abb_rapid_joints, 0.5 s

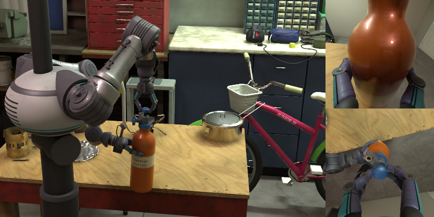R joints 133 -7 41 89 -32 -53 109, 328 7 311, 0 0 -100, 59 -81 0, 22, tips 0 -17 96, 8 16 96, -8 17 97. L joints 78 21 32 107 -54 66 51, 322 15 165, 67 -71 -21, -73 -69 0, 73, tips 0 42 96, 8 -43 97, -8 -43 97. Torso joints 451. Camera -551 -1204 892, 58 73 -36, 79 -61 1
T_ROB_R: MoveAbsJ [132.6,-6.5,41.1,89.5,-31.9,-53.3,108.6], vmax, fine, tool0;
T_ROB_R: g_MoveTo 22.0;
T_ROB_R: Set_thumb [0.0,-16.7,95.9];
T_ROB_R: Set_index [7.6,16.5,96.5];
T_ROB_R: Set_middle [-7.6,16.7,96.9];
T_ROB_L: MoveAbsJ [78.3,21.5,32.0,106.9,-54.4,65.8,51.1], vmax, fine, tool0;
T_ROB_L: g_MoveTo 73.1;
T_ROB_L: Set_thumb [0.0,41.7,96.1];
T_ROB_L: Set_index [7.6,-42.6,96.7];
T_ROB_L: Set_middle [-7.6,-42.8,97.0];
Set_torso [451.0];

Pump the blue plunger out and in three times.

T_ROB_R: MoveAbsJ [132.7,-6.5,41.1,89.4,-31.9,-53.4,108.6], vmax, fine, tool0;
T_ROB_R: g_MoveTo 1.3;
T_ROB_R: Set_thumb [0.0,10.9,80.0];
T_ROB_R: Set_index [7.6,-6.2,87.0];
T_ROB_R: Set_middle [-7.6,-6.1,86.8];
T_ROB_L: MoveAbsJ [78.5,21.6,32.0,107.2,-54.3,65.9,50.9], vmax, fine, tool0;
T_ROB_L: g_MoveTo 57.6;
T_ROB_L: Set_thumb [0.0,6.5,93.0];
T_ROB_L: Set_index [7.6,-16.2,96.9];
T_ROB_L: Set_middle [-7.6,-13.9,97.0];
